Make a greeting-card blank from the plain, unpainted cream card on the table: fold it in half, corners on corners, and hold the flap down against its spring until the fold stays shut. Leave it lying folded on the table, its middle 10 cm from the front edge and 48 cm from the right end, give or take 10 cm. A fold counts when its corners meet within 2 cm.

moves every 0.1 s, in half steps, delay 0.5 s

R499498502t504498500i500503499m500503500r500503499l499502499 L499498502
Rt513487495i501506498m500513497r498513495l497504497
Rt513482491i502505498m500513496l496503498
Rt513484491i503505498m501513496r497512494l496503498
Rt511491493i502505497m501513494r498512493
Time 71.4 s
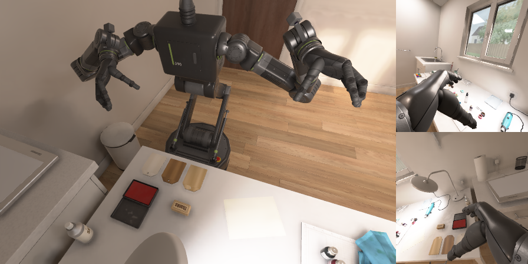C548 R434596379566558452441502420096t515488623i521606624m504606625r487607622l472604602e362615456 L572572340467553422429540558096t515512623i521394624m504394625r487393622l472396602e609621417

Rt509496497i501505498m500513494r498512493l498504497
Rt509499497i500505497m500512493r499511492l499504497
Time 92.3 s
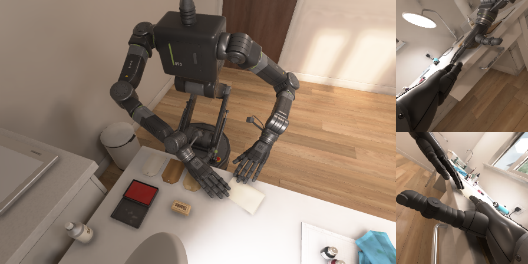C548 R507679339527593474566463435096t622501532i526645595m504656599r482645597l460626582e418622413 L546678354480595475561532573031t556396575i527356596m504345600r483354596l460377585e605639452

Rr501496504 L500462500r500502502
Rr501497503 L514466488m500501501r500500499
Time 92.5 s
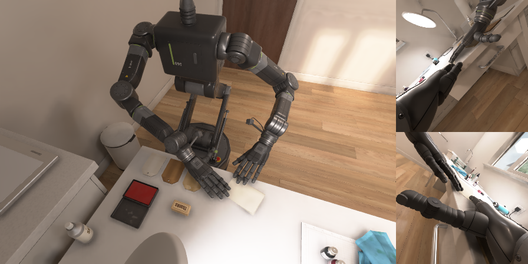C548 R507679339527593474566463435096t622501532i526645595m504656599r482645597l460626582e418622413 L546678354479595475561533572031t556396575i527356595m504344599r482353595l460377585e605639452

L542478466m500499499
Rr501497503 L563490447r500499499
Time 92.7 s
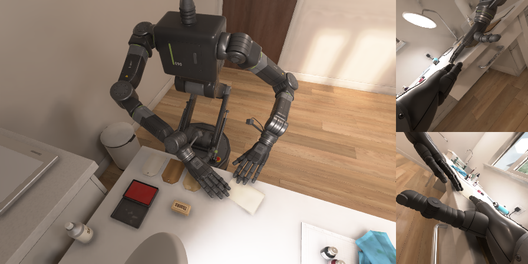C548 R507679339527593474566462435096t622501532i526645595m504655599r482645598l460626582e418622413 L546677354480595475561532573030t556396575i527356596m504345600r482354597l460377585e605639452

L570498440m500499499e507488463
Rr502497504 L555510454
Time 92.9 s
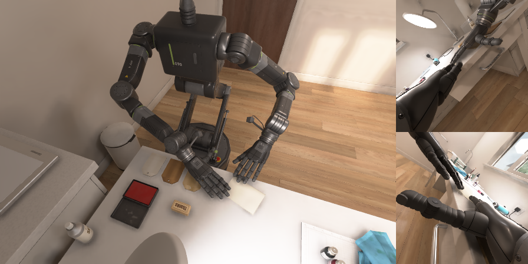C548 R507679339527593473566462435096t622501532i527645595m504655599r482645598l460626582e418622413 L546673354480595476561531573029t556396575i527356597m504348603r482356599l460377585e606638451

L529526477i500500499
L506536495
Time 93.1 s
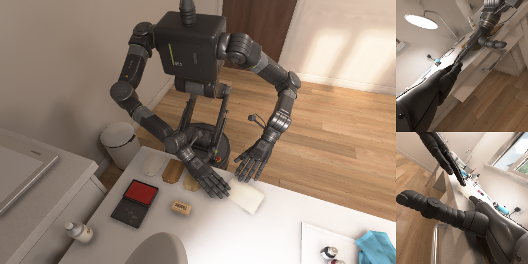C548 R507679339527593474566462435096t622501532i527645595m504655599r482645597l460626582e418622413 L550671351480595476561531573029t556396575i527357597m504348603r482356598l460377585e608635449

Rr501496504 L497536500
Rr500498502 L497524500
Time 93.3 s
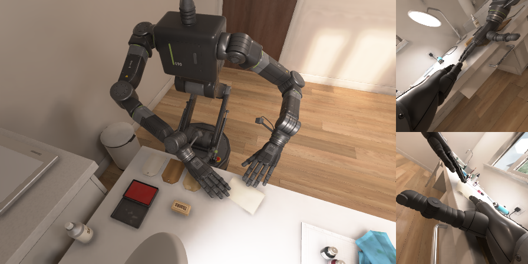C548 R507679339527593474566462435096t622501532i527645595m504655599r482645597l460626582e418622413 L559671343480595476561531573029t556396575i527357597m504347602r482355597l460377585e609634445

Rr500499501 L498514503
Rr499498502 Li500501502
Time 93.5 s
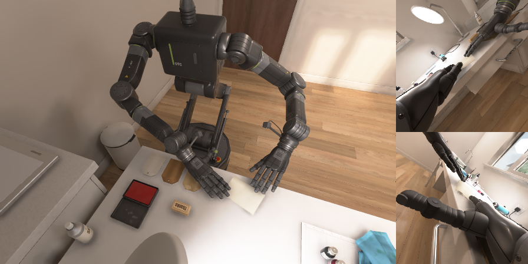C548 R507679339527593473566462435096t622501532i527645595m504655599r483645597l460626582e418622413 L561674342480595476561531573029t556396575i527357597m504347602r482355597l460377585e608634443

Rr499498502 Lm501503504
Lm501504505r500502502
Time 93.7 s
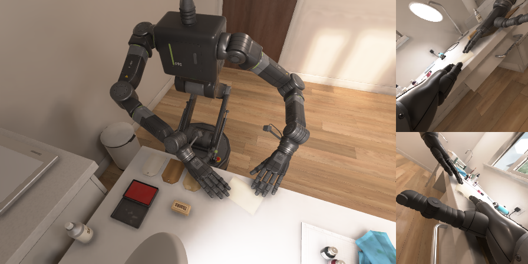C548 R507679339527593473566462435096t622501532i527645595m504655599r483645597l460626582e418622413 L561678341480595476561532573031t556396575i527356596m504345600r482355597l460377585e607636444

R498502503 L499502502i501502503m501505505r500502503
R498490503r500497503 L499484502i501503503m501505506
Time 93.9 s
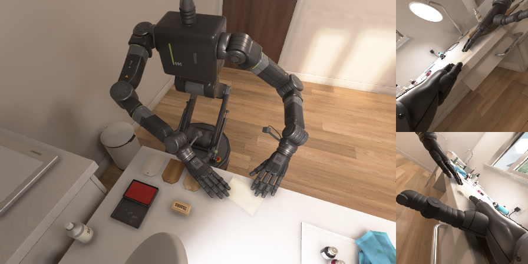C548 R507679340527593474566462435096t622501532i526645595m504655599r482645597l460626582e418622413 L561678341479594475561533572031t556396575i526355595m504344599r482354596l460377585e606637444

R498474503 L499464504504500498500m501505506r501502503
R495458507r501498503 L499454504500500500500i500502502m500504504r500501501
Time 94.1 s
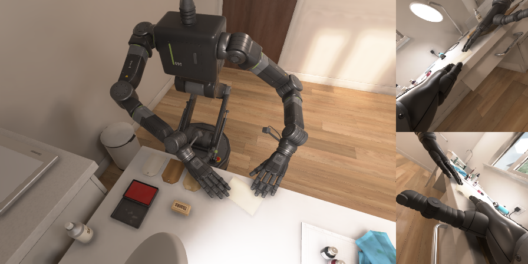C548 R507679340527593474566462435096t622501532i526645595m504655599r482645597l460626582e418622413 L561678341479594474561533572032t556396575i526355595m504344599r482354596l460377585e606637444

R494448515r501501500 L503452507494500505500i500499499m500501501r500499499
R484444540500502500500r500502498 L513450519487500511500m500498498
R475442563498502499500e437512526 L526446533482500514500m500497497
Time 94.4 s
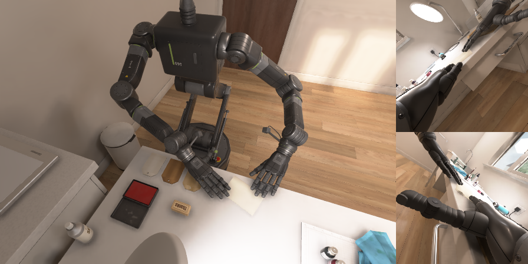C548 R507679340527593474566463435096t622501532i526645595m504655599r482645597l460626582e418622413 L561678341479594475561533572031t556396575i527356596m504345600r482354597l460377585e607637444

R465454583e429524538 L539450545482502514500r500499498
R462470591 L546462553483502513500
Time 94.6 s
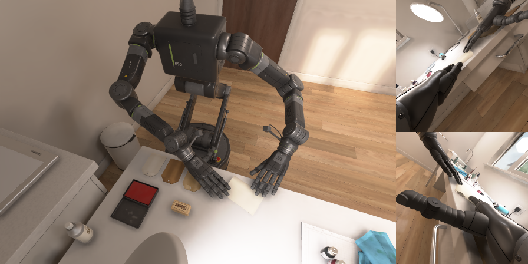C548 R507675340526593475567464435096t622501532i527644597m504654601r482643600l460626582e416619413 L561673342479595475561533573027t556396575i527358598m505349605r483356599l460377585e608635444

R464488588 L544476551487500511500
R471496575501500498500 L539484545491500509500r500499498
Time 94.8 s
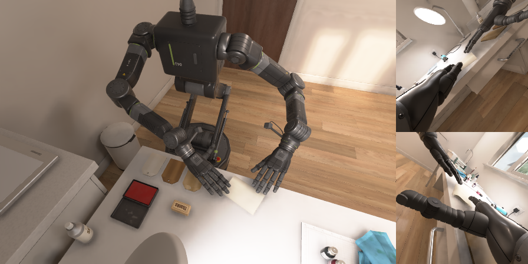C548 R506671341526593475567464435096t622501532i527644597m504654602r483644599l460626582e412618413 L561669342477593473560536572028t556396575i527358598m505349605r482355598l460377585e607636447

R479502554 L528490533494500505500
R486502534500500500500 L518494520
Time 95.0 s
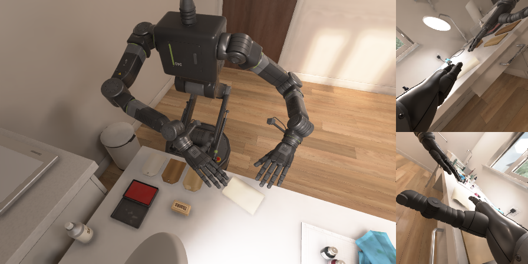C548 R503665348526593474566463434096t622501532i527644597m504654602r482645598l460626582e405621417 L564664345472590466558544569029t556396575i527357598m505347603r482354597l460377585e605638454

R492500514 L506498509499500502500
R497500505 Lr500497497
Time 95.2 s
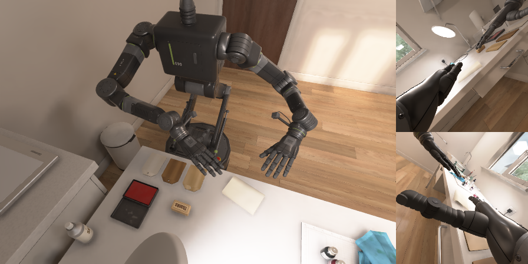C548 R499663358526593473566463434096t622501532i527644597m504653602r482645598l460626582e398623422 L569660351468587462556550566029t556396575i527357598m505347602r483356599l460377585e602641461

hold
Lr500497496
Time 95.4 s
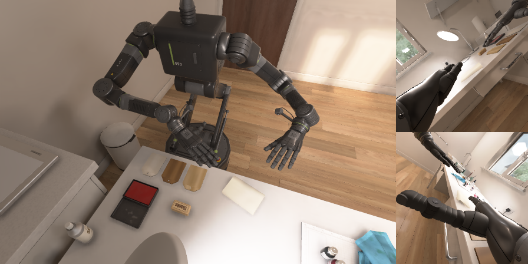C548 R496663366526593473565462434096t622501532i527644597m504653602r482645598l460626582e394625425 L574659356466584459554554564029t556396575i527357598m505347602r483357600l460377585e600642465

hold
Lr500500499
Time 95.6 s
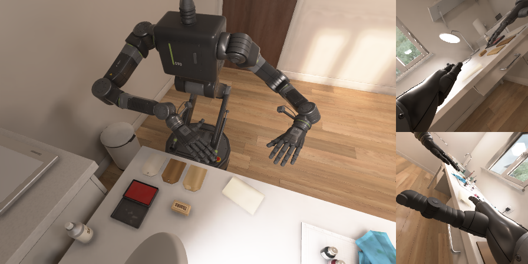C548 R495663368526593473565462434096t622501532i527644597m504653602r482645598l460626582e393626426 L575659357465584458554554564029t556396575i527357598m505347602r483357601l460377585e600643466

Lr500501501
hold
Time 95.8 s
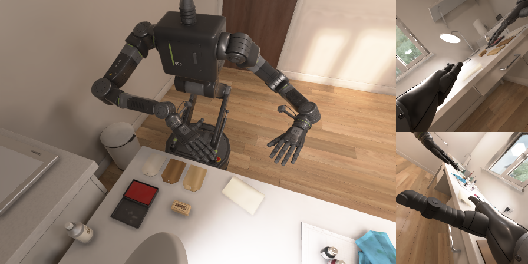C548 R495663368526593473565462434096t622501532i527644597m504653602r482645598l460626582e393626426 L575659357465584458554555564029t556396575i527357598m505347602r483356599l460377585e600643466

hold
hold
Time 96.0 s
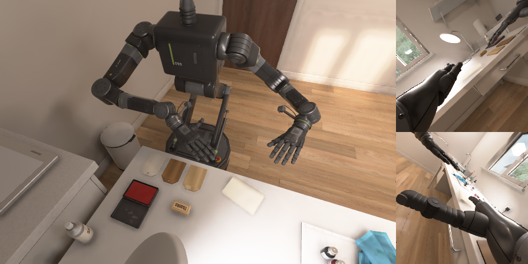C548 R495663368526593473566463434096t622501532i527644597m504653602r482645598l460626582e393626426 L575659357465584458554555564029t556396575i527357598m505347602r483355597l460377585e600643466

hold
hold
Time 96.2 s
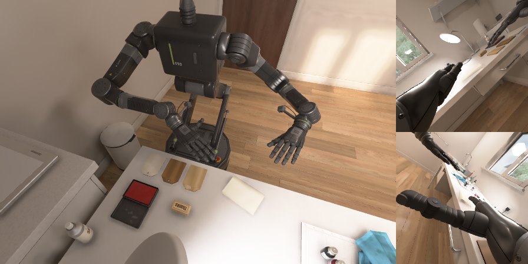C548 R495663368526593473566463434096t622501532i527644597m504653602r482645598l460626582e393626426 L575659357465584458554555564029t556396575i527357598m505347602r483355597l460377585e600643466

hold
hold
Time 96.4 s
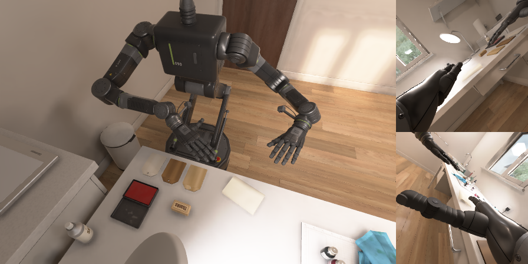C548 R495663368526593473566463434096t622501532i527644597m504653602r482645598l460626582e393626426 L575659357465584458554555564029t556396575i527357598m505347602r483355598l460377585e600643466

hold
hold
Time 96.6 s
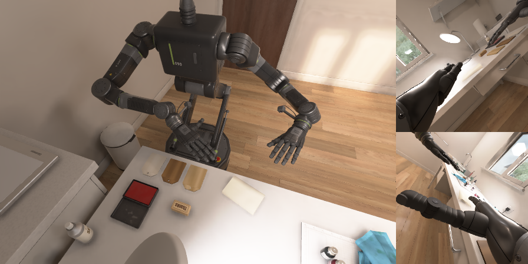C548 R495663368526593473566463434096t622501532i527644597m504653602r482645598l460626582e393626426 L575659357465584458554555564029t556396575i527357598m505347602r483355598l460377585e600643466

hold
hold
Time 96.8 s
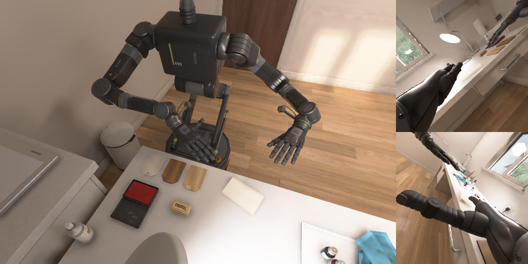C548 R495663368526593473566463434096t622501532i527644597m504653602r482645598l460626582e393626426 L575659357465584458554555564029t556396575i527357598m505347602r483355598l460377585e600643466

done
